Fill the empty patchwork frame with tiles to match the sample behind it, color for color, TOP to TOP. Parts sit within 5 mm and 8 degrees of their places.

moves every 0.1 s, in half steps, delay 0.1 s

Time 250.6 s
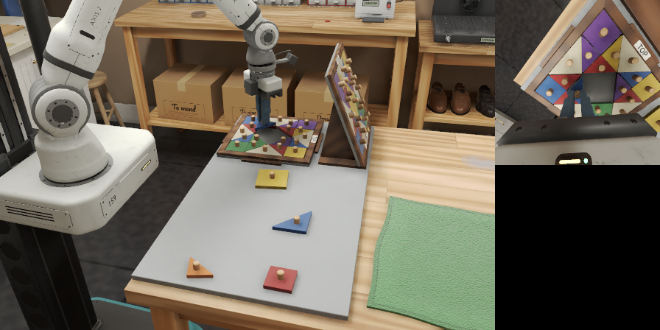C531 R504639536500600500554500416011e445514507

R499516502
R498510503
R498504503
R499504502
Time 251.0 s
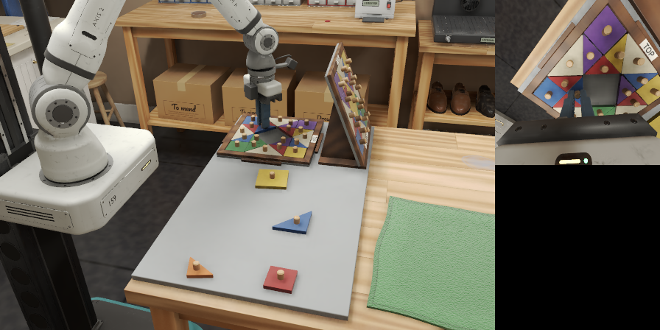C531 R504641536500600500554500416011e447515508

hold
hold
R500500500500500500511
hold
hold
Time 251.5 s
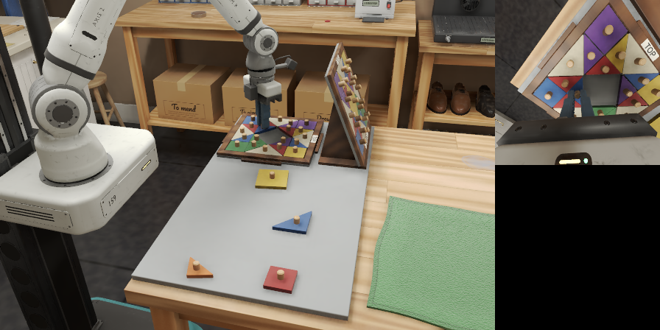C531 R504642536500600500554500416011e447516508

hold
hold
hold
R500486500
R501472498
